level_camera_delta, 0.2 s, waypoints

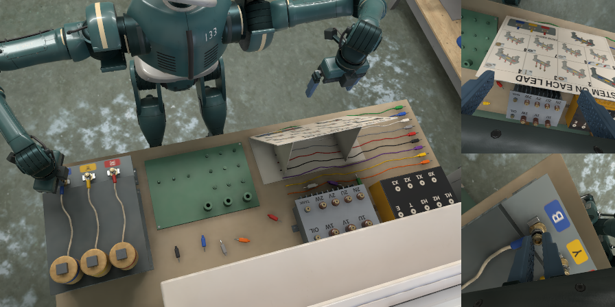R -386 1065 337, -2 100 9, 6 -8 99, 12. L 366 805 543, 0 100 0, 97 0 25, 110. Base. Camera 1987, 11 92 38, 99 -11 0

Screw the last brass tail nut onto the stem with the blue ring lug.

R500502499499554504496 L499500499500500500500 B500500500
